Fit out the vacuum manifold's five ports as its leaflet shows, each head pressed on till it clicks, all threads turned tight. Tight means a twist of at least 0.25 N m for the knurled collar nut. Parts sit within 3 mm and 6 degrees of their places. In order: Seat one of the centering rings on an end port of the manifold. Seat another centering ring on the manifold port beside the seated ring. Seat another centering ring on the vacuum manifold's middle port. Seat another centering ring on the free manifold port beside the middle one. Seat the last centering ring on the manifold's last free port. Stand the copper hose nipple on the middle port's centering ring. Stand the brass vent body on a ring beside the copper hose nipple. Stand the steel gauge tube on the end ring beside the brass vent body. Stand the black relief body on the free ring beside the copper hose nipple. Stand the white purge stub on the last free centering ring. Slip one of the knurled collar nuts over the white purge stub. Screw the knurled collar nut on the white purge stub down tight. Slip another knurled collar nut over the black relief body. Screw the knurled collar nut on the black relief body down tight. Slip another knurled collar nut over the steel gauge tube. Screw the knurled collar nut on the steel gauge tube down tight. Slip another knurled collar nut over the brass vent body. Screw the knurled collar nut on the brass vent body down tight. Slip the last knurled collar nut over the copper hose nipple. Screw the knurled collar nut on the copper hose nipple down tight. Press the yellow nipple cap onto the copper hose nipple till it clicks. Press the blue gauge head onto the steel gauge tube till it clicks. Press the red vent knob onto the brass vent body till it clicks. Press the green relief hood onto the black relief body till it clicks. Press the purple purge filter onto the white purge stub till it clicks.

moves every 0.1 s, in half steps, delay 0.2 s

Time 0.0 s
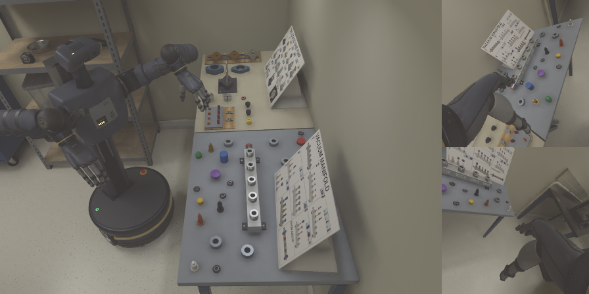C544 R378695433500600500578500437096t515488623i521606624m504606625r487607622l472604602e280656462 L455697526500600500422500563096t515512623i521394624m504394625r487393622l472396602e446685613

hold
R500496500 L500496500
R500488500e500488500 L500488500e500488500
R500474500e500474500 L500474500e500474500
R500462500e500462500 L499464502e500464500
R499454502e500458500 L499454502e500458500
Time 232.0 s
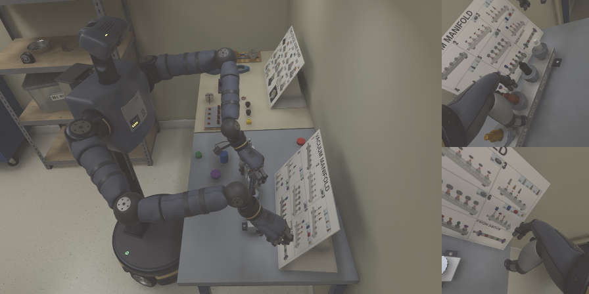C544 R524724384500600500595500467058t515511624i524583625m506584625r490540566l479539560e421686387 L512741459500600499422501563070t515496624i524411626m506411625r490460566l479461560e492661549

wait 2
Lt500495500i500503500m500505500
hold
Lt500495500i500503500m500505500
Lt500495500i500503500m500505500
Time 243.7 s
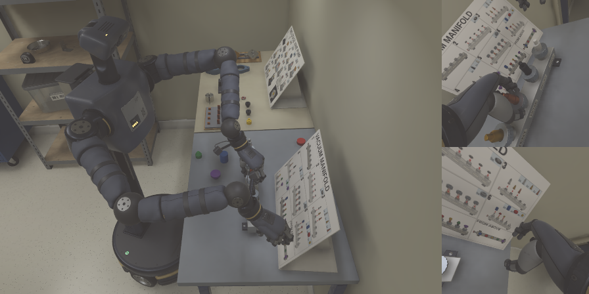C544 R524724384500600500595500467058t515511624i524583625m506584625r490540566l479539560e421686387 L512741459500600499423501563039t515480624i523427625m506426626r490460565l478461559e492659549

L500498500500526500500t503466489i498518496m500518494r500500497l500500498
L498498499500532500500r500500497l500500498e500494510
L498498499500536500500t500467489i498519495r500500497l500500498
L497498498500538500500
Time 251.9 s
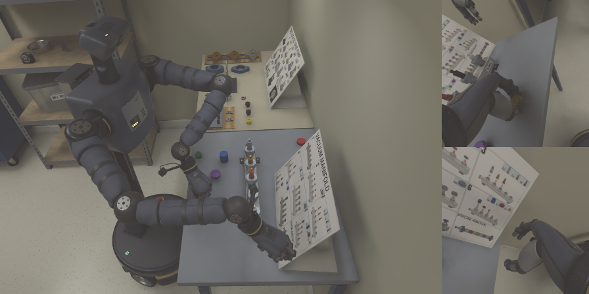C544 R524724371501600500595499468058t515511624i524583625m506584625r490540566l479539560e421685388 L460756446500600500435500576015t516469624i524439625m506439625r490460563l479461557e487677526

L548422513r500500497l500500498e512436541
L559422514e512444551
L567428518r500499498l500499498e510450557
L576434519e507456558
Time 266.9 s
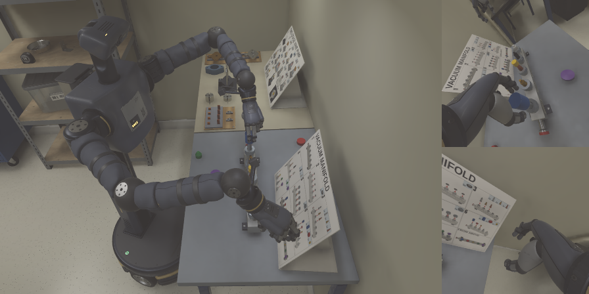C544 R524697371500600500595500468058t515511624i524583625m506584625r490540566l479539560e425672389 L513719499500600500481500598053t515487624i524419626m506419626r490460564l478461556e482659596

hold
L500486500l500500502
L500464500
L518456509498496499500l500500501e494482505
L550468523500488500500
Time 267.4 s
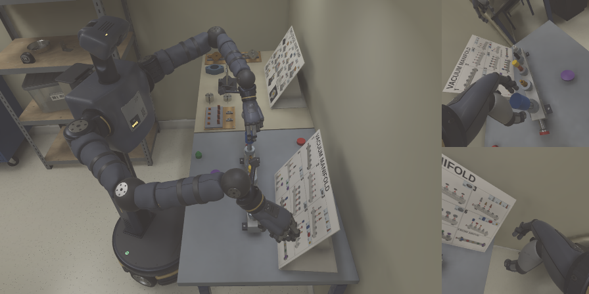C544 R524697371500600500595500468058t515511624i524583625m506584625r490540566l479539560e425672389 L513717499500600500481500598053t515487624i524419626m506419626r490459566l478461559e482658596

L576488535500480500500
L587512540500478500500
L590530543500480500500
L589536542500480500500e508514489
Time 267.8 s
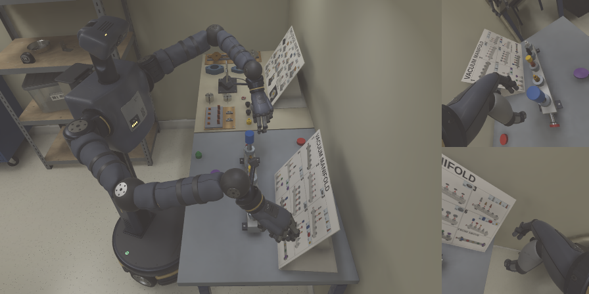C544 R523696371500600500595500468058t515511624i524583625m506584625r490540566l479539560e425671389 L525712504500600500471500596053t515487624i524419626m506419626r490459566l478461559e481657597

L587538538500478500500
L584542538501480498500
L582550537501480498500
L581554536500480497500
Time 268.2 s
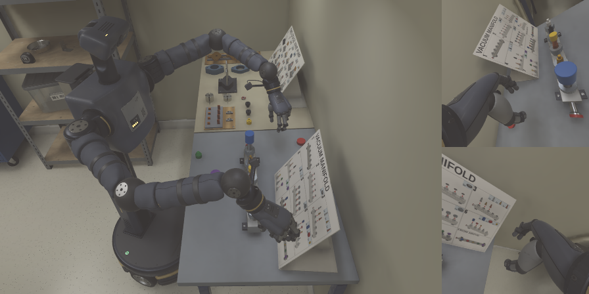C544 R524697371500600500595500468058t515511624i524583625m506584625r490540566l479539560e425672389 L544720513499600500456500590053t515487624i524419626m506419626r490459566l478461559e483660595

L576560535500482497500
L572564534500482500500
L567570530500482500500
L562576527500484497500e517546450
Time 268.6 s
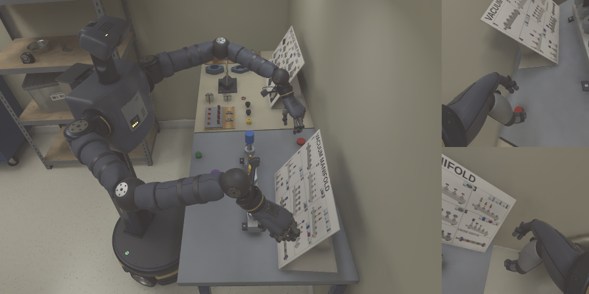C544 R524697371500600500595500468058t515511624i524583625m506584625r490540566l479539560e425672389 L562733521500600500444500583053t515487624i524419626m506419626r490459566l478461559e487668589

L549572522500488497500
L532560514501492498500
L515542506501496498500
hold
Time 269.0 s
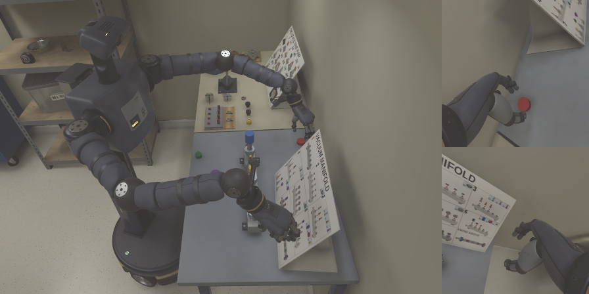C544 R524697371500600500595500468058t515511624i524583625m506584625r490540566l479539560e425671389 L574748527500600500436500576053t515487624i524419626m506419626r490459566l478461559e490678579

hold
hold
hold
L500512500
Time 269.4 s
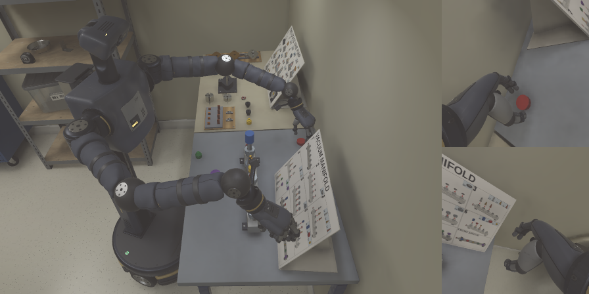C544 R524697371500600500595500468058t515511624i524583625m506584625r490540566l479539560e425671389 L575752527500600500435500576053t515487624i524419626m506419626r490459566l478461559e490682576

L501522498
L501526498
L500524500
L500518500
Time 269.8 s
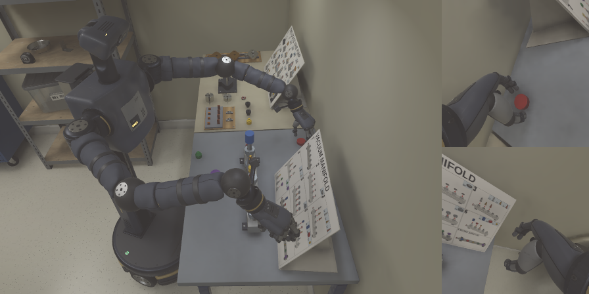C544 R524697371500600500595500468058t515511624i524583625m506584625r490540566l479539560e425671389 L575755527500600500435500576053t515487624i524419626m506419626r490459566l478461559e490684575

L500512500
hold
hold
L498500499
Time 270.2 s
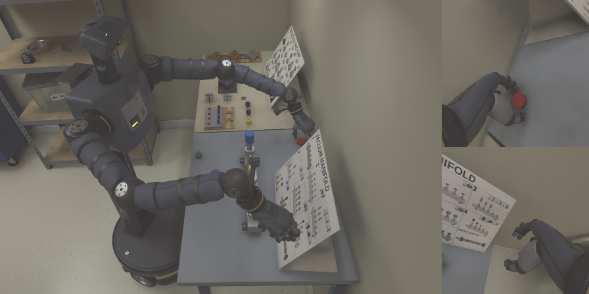C544 R524697371500600500595500468058t515511624i524583625m506584625r490540566l479539560e425671389 L575758527500600500435500576053t515487624i524419626m506419626r490459566l478461559e490687573

hold
Lt500496500i500504500m500505500
Lt500495500i500505500
Lt500495500i500505500m500506500
Lt500496500i500506500m500506500
Lt500496500i500506500m500506500
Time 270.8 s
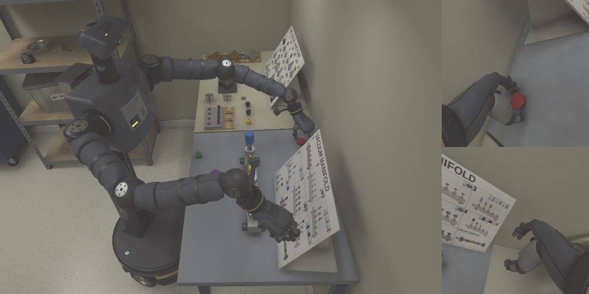C544 R524697371500600500595500468058t515511624i524583625m506584625r490540566l479539560e425671389 L575758527500600500435500576047t515485624i524422626m506423626r490459566l478461559e490687573

Lt500496500i500506500m500506500
Lt500496500i500506500m500506500
Lt500501500i500506500m500501500
Lt500494499i499503499m500503498
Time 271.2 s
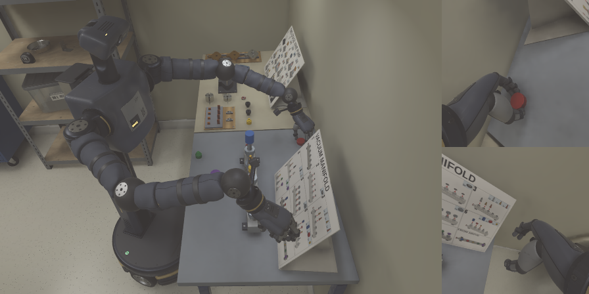C544 R524697371500600500595500468058t515511624i524583625m506584625r490540566l479539560e425671389 L575758527500600500435500576036t515480624i524429626m506429626r490459566l478461559e490687573

Lt501482496i499507498m500508497r500500498l501500498
Lt502477494i499508497m500509496r500500497
Lt502479495l501499497
L500496500t502479495i499510497m499511496r500500497
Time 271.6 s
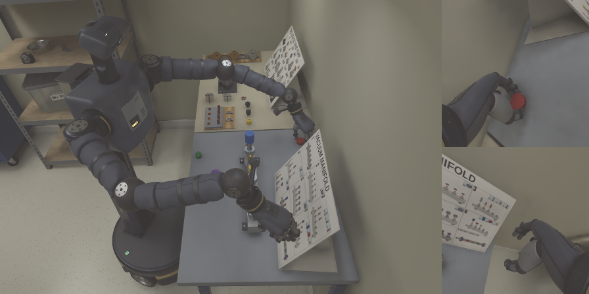C544 R524697371500600500595500468058t515511624i524583625m506584625r490540566l479539560e425671389 L575758527500600500435500576033t515480624i524432625m506432625r490459565l479461559e490687573

L498482499m499511497r500500497l501500498
L495460496l500500498
L487434490500498500500i498510498r500500497l500500498
L478416483e496434539
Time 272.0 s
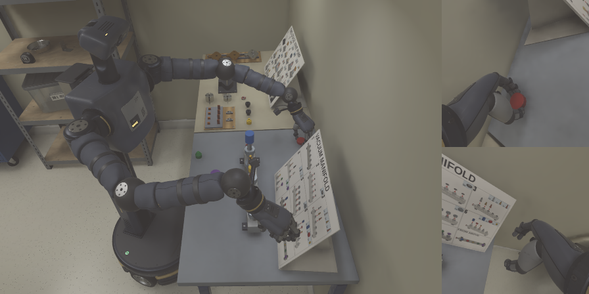C544 R524697371500600500595500468058t515511624i524583625m506584625r490540566l479539560e425671389 L575757527500600500435500576032t515479624i524432625m506432625r490459562l479460556e490686574

Re501500498 L467406478t502478494i498511497m500511496r500499497l500499498e494426538
L459404472t502475494i498512497m500512496l500499498e492432534
L455408466t502472492i498514496m500514495r500499498e491436526
L453412462t502471492r500499498l500499499e487440520
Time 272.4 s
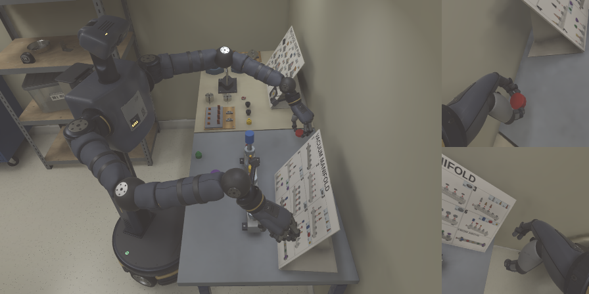C544 R524697371500600500595500467058t515511624i524583625m506584625r490540566l479539560e425671389 L570740524501600500434501575032t515479624i524432625m506432625r490459559l479460553e489673582

Re497490500 L447414458l500499499e488444516
L441420456r499499499e487444510
L436428452
L431438446
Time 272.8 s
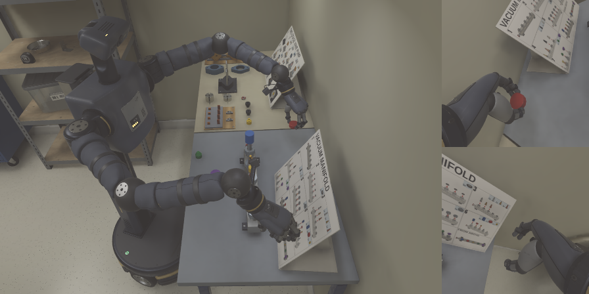C544 R524697371500600500595500468058t515511624i524583625m506584625r490540566l479539560e425671389 L560721515501600500434501575031t515478624i523432625m506432625r490458556l478458551e487660587

L424452441
L421466438
L418484436e496462479
L416502435e499466472
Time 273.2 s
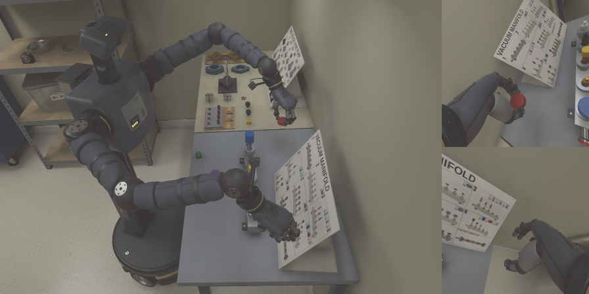C544 R524697371500600500595500468058t515511624i524583625m506584625r490540566l479539560e425671389 L545707504501600500434500575031t515478624i523432625m506432625r490458556l478458551e484649588

L418524436e504478465
L423542440e509488462
L432556447
L442564454t502475493i499512497m500513496r500499499
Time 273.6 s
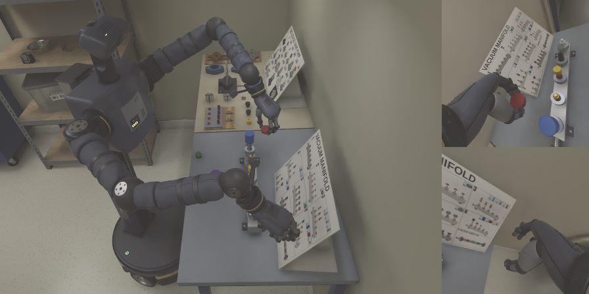C544 R523697371500600500595500468058t515511624i524583625m506584625r490540566l479539560e425671389 L527707490501600500434500575031t515478624i523432625m506432625r490458556l478458551e484643582

L458560469t502480495i499510498m500510497
L476546482
L489526492m499511496
hold
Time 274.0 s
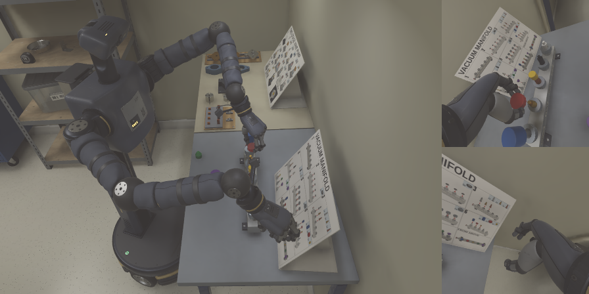C544 R524697371500600500595500468058t515511624i524583625m506584625r490540566l479539560e425671389 L514720480500600500434500575031t515478624i524432626m507431626r490457556l478458551e487644574

hold
hold
hold
hold
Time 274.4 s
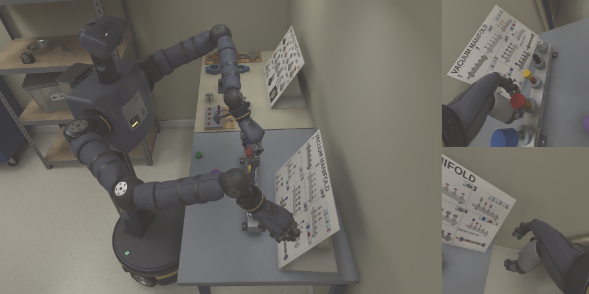C544 R524697371500600500595500468058t515511624i524583625m506584625r490540566l479539560e425671389 L513723479500600500434500575032t515478624i524432626m506431626r490457556l478458551e488646572

L502500501
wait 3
L499512502
L497524500e502506494
L497526500
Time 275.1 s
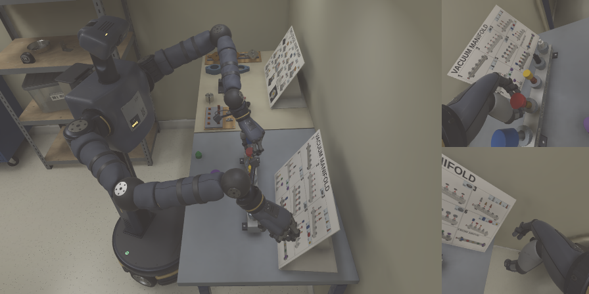C544 R524697371500600500595500468058t515511624i524583625m506584625r490540566l479539560e425671389 L513723479500600500434500575032t515478624i524432626m506431626r490457556l478458551e488646572

L497520500
L497512500
hold
L500506500
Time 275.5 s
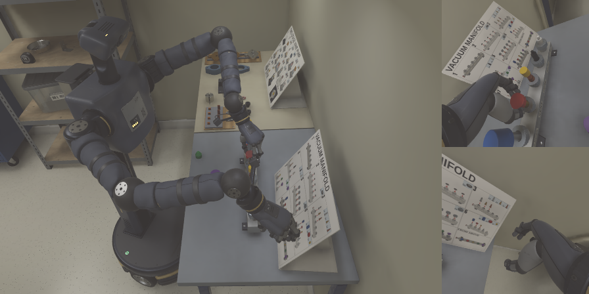C544 R524697371500600500595500468058t515511624i524583625m506584625r490540566l479539560e425671389 L513728479500600500434500575032t515478624i524432626m506431626r490457556l478458551e488648571

L500510500
L500514500
L499518502t501478494i499511496
L499522502t502475493i498512496m500512496
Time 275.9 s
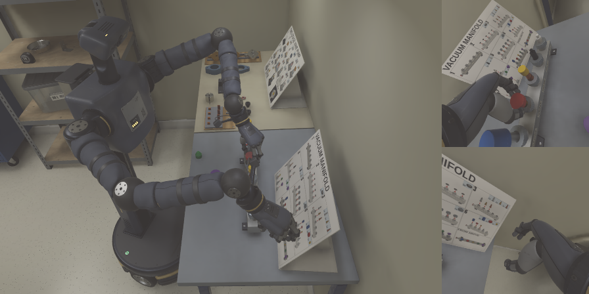C544 R524697371500600500595500468058t515511624i524583625m506584625r490540566l479539560e425671389 L513730479500600500434500575031t515478624i524432626m506432626r490457556l478458551e489649571

L500524503t502473492i498513496m500513495
L500524503t502471491m500514495
L500520503m500513496
L499508504
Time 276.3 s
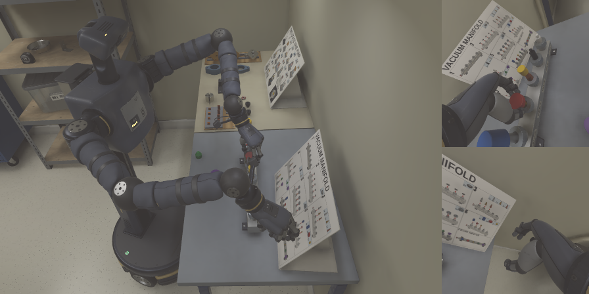C544 R523696371500600500595500468058t515511624i524583625m506584625r490540566l479539560e425671389 L513730478501600499434501575031t515478624i523433625m506432625r490457556l478458551e489650571

L500500503
L500494503t502472492i498514496m500515495
L500490503
hold
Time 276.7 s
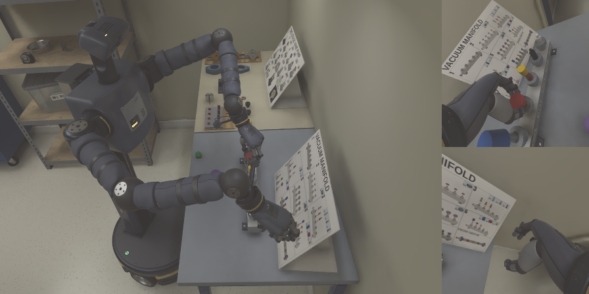C544 R523697371500600500595500468058t515511624i524583625m506584625r490540566l479539560e425671389 L513730478501600500434501575031t515478624i524433625m506432625r490457556l478458551e489650571

L499490502
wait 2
Lt501486497i499507498m499508497
Lt500499500i500500501m500501500
Lt500501500i500498500m500499500
Lt500502500i500497500m500497500
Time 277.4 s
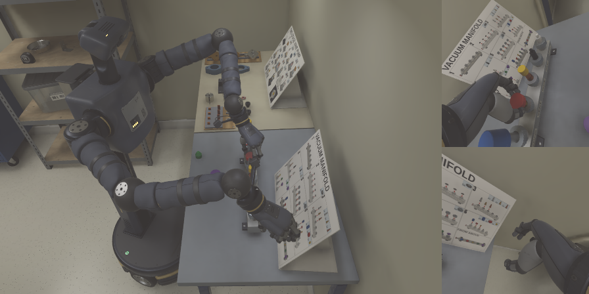C544 R524697371500600500595500468058t515511624i524583625m506584625r490540566l479539560e425671389 L513730479500600500434500575031t515478624i524432625m506431626r490457556l478458551e489650571

Lt500503499i500497499m500497499
Lt500506499i500493499m500493499r500501502l500501501
Lt500508500i500490500m500490500r501504503l500500503
Lt500505500i500492500m500493500r500501505l500501504
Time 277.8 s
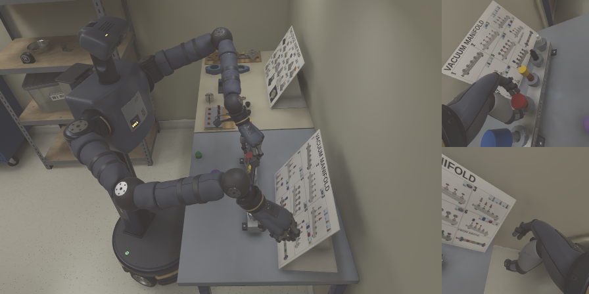C544 R524696371500600500595500468058t515511624i524583625m506584625r490540566l479539560e425671389 L513729479500600500434500575038t515481624i524428626m506428626r490457556l478458551e489649571

Lr500501504l501503504
Lr500499505l501502505
hold
L500500500r500499503
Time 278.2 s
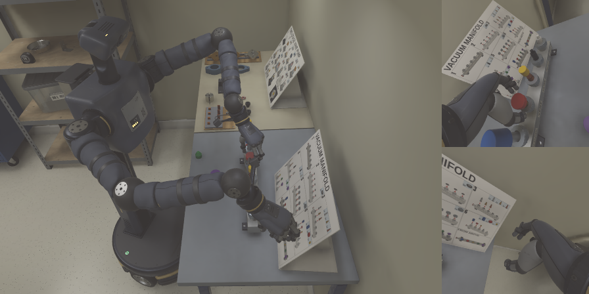C544 R524697371500600500595500468058t515511624i524583625m506584625r490540566l479539560e425671389 L513729479500600500434500575053t515488624i524419625m506419625r490459560l478460555e489649571

Lr500500502l500500502
hold
L499486502r500501501e496486502
L496466502500504500500r500501501e491474506
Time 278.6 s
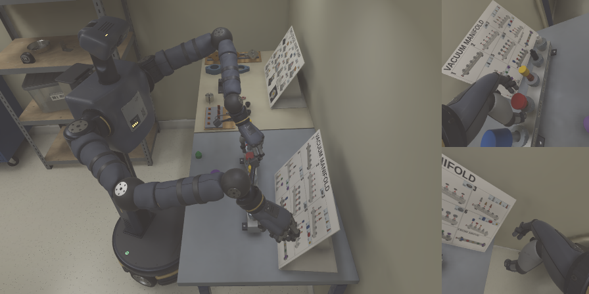C544 R524697371500600500595500468058t515511624i524583625m506584625r490540566l479539560e425671389 L513729479500600500434500575054t515488624i524419625m506419625r490459565l478461559e489649571

L484458508500512500500
L467466518500524500500
L458478526500532500500
L454488528500536500500
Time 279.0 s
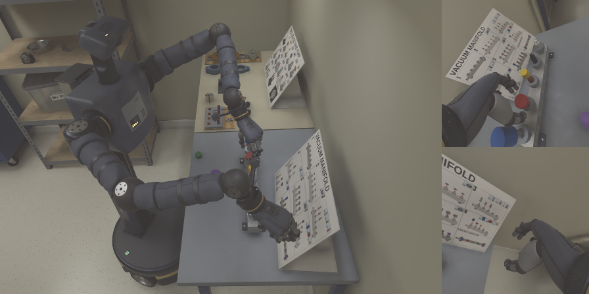C544 R524697371500600500595500468058t515511624i524583625m506584625r490540566l479539560e425671389 L510722480500600500439500579054t515488624i524419625m506419625r490460566l478461560e487645573

L454496528499536502500
L455500526500536503500
L454504525502536501500e490506533
L452508527500536500500e490506530
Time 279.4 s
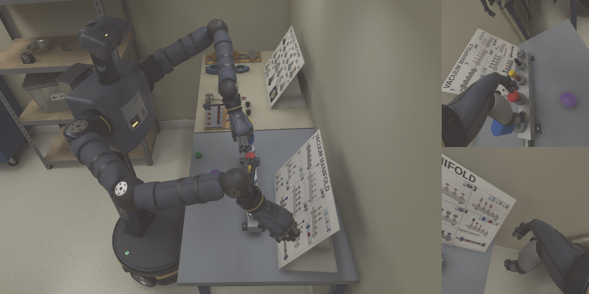C544 R524697371500600500595500468058t515511624i524583625m506584625r490540566l479539560e425671389 L500720486500600499462501593054t515488624i524419625m506419625r490460566l478461560e484645583

L452508527500536500500e492514531
L454510528502536501500
L454514528502536501500
L455516526500536500500
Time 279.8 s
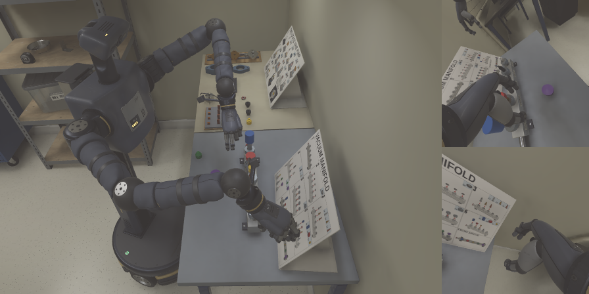C544 R524697371500600500595500468058t515511624i524583625m506584625r490540566l479539560e425671389 L490721492501600500489500599054t515488624i524419625m506419625r490460566l478461560e482647590

L454516525499536502500
L452518527500536503500
L452520527500536500500
L455524526500534500500e496520515
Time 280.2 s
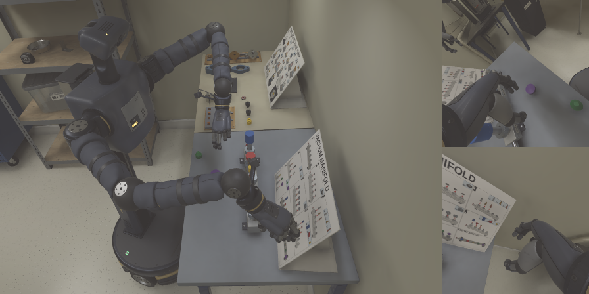C544 R524697371500600500595500468058t515511624i524583625m506584625r490540566l479539560e425671389 L480725498500600500516500599054t515488624i524419625m506419625r490460566l478461560e481653596

L455528526500534500500e498518506
L455530526502536501500
L454532525502536501500
L455536526500536500500
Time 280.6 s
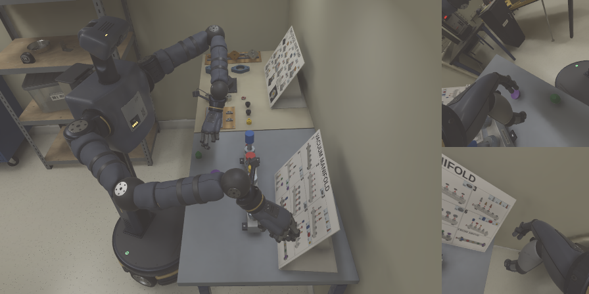C544 R524697371500600500595500468058t515511624i524583625m506584625r490540566l479539560e425671389 L470731503500600500542500591054t515488624i524419625m506419625r490460566l478461560e480658600

L455542526500536500500
L456548525500534500500
L463548522500530500500e508518489
L474546515500522500500
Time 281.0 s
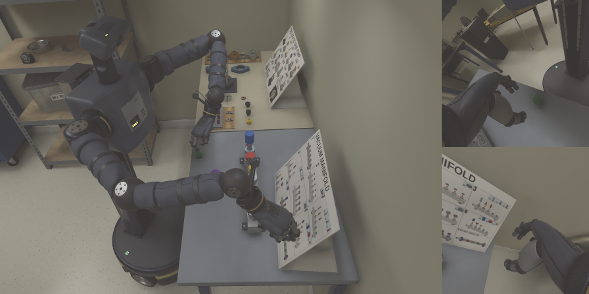C544 R524697371500600500595500468058t515511624i524583625m506584625r490540566l479539560e425671389 L460739509500600500565500576054t515488624i524419625m506419625r490460566l478461560e481664600

L484534508500514500500
L495516504
L499502502
hold
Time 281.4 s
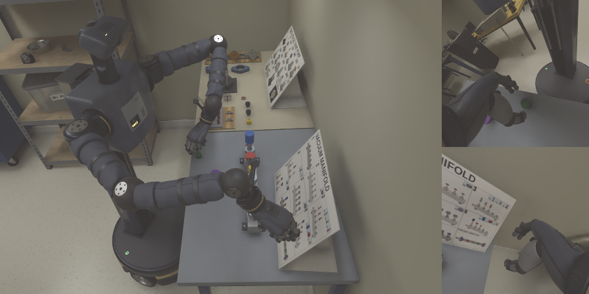C544 R524697371500600500595500468058t515511624i524583625m506584625r490540566l479539560e425671389 L455748512500600500576500566054t515488624i524419625m506419625r490460566l478461560e482668598

hold
hold
L500516500t500495500i500504500m500504500
L500532500502500501500i500505500m500505500
L500540500t500495500i500505500m500505500
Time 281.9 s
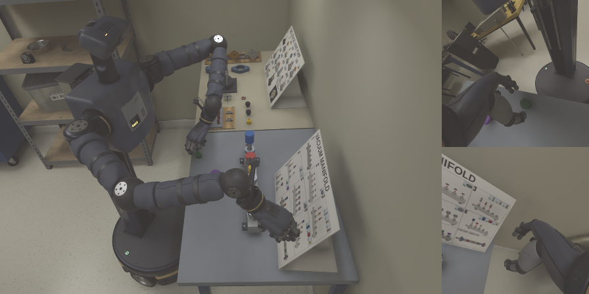C544 R524697371500600500595500468058t515511624i524583625m506584625r490540566l479539560e425671389 L455748512500600500575500566054t515488624i524419625m506419625r490460566l478461560e482669598

L500538500t500494500m500503499r500500499l501500499
L500530500t500498500m500501500r499500500l501500500
L499520502t500493499i499504499m500504499r500500499l500500499
L499510502t499501500i500501500m500500501r500500501l500500501
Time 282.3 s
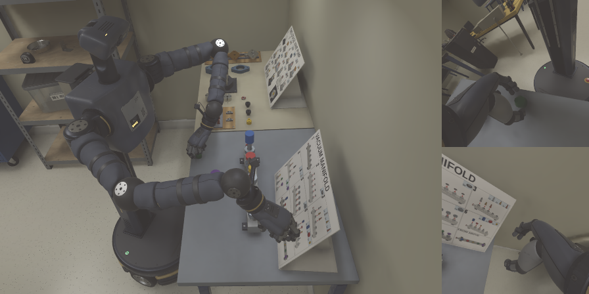C544 R524697371500600500595500468058t515511624i524583625m506584625r490540566l479539560e425671389 L455755512500600501575500566042t515482624i524424625m506425625r490460566l479461560e484673596

Lm500499500l500500501
Li500498501l501500500
Lm500499500
Lt500496500i500504500m500504500
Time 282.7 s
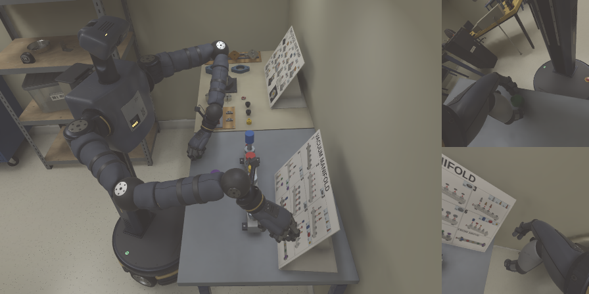C544 R524697371500600500595500468058t515511624i524583625m506584625r490540566l479539560e425671389 L455758512500600501575500566040t515480624i524425625m506425625r490460566l479461560e484674595

Li500506500
Lt500496500i500506500m500505500
Lt500496500i500505500m500505500
Li500506500m500505500
Lt500497500i500506500m500505500
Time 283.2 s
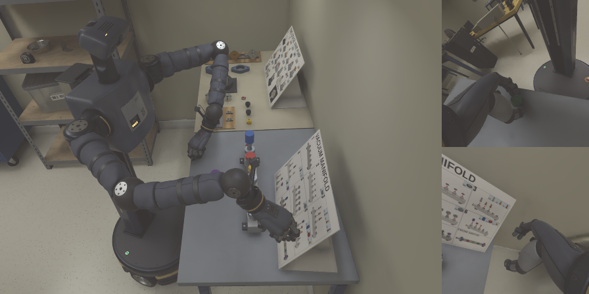C544 R524697371500600500595500468058t515511624i524583625m506584625r490540566l479539560e425671389 L455758512500600500575500566032t515477624i524431626m506430625r490460566l479461560e484674595

Lt500497500i500506500m500505500
Lt501500500i500501500m500501500
Lt501489497i499505498m500504498r500500498l500500499
Lt502478493i498509496m500508496r500500497l500500497
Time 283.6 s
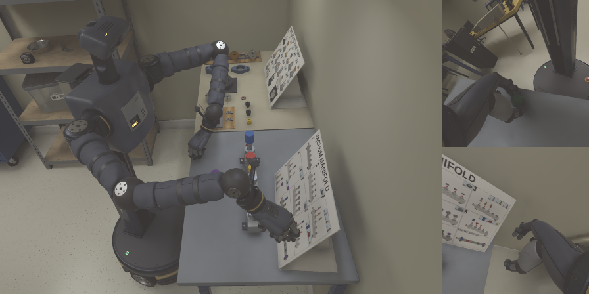C544 R524697371500600500595500468058t515511624i524583625m506584625r490540566l479539560e425671389 L455758512500600500575500566025t515476624i524436626m506435626r490460566l479461560e484674595

L501498498t502472490i498513495m499512494r500500497
L501484498t502474491r500500497l501500497
L505466494i498514496m500513495r500500497e500480503
L516448479500496500500r500500497l501500498e503470492
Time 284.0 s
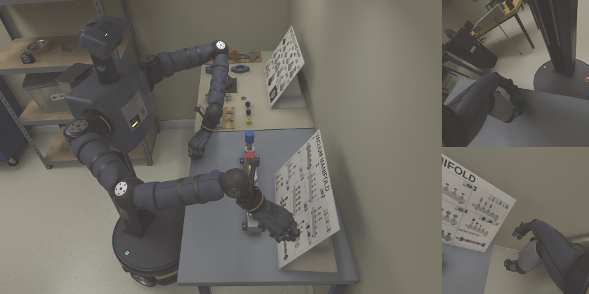C544 R524697371500600500595500468058t515511624i524583625m506584625r490540566l479539560e425671389 L455758512500600501575500566021t515472623i524437625m506435624r490460563l479461557e484674595

L529438462500494500500r500500497l500500498e509468482
L541436448500494500500e513472472
L548440439500492500500t503474491m499513495r500499497l500500498e516476462
L552446434500490500500e518476453
